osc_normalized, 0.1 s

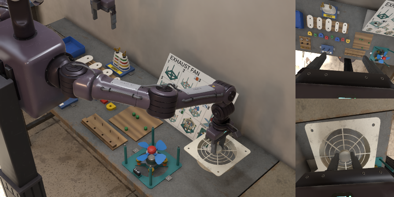R 463 -570 185, 0 0 -100, -99 11 0, 34. L 510 114 467, 0 0 -100, 0 -100 0, 110. Base. Camera -576 -1173 1452, 55 52 -65, 68 -73 -1

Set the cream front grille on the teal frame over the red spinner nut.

[-0.056, 0.108, 0.049, 0.000, 0.000, 0.000, 0.64, 0.000, 0.000, 0.000, 0.000, 0.000, 0.000, -1.00, 0.000, 0.000, 0.000]
